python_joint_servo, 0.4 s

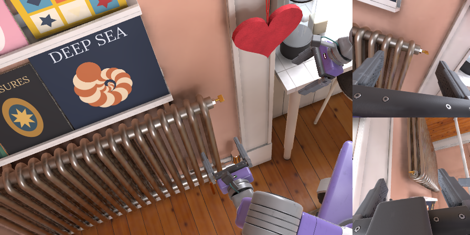R joints 21 -24 -7 144 32 28 89, 325 -264 950, 63 26 -73, -49 87 -10, 94. L joints -7 33 -13 141 132 72 1, 462 29 904, 72 -69 -8, -68 -72 10, 94. Torso joints 87. Camera 178 442 1972, 37 -37 -85, -88 -44 -18
right.servo_j([0.364, -0.413, -0.123, 2.511, 0.555, 0.488, 1.553])
right.gripper.move(0.094)
left.servo_j([-0.120, 0.575, -0.224, 2.461, 2.313, 1.257, 0.016])
left.gripper.move(0.094)
torso.move(0.087)

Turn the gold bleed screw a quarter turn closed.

right.servo_j([0.386, -0.432, -0.092, 2.494, 0.532, 0.519, 1.593])
left.servo_j([-0.130, 0.541, -0.224, 2.466, 2.313, 1.232, 0.033])
torso.move(0.046)
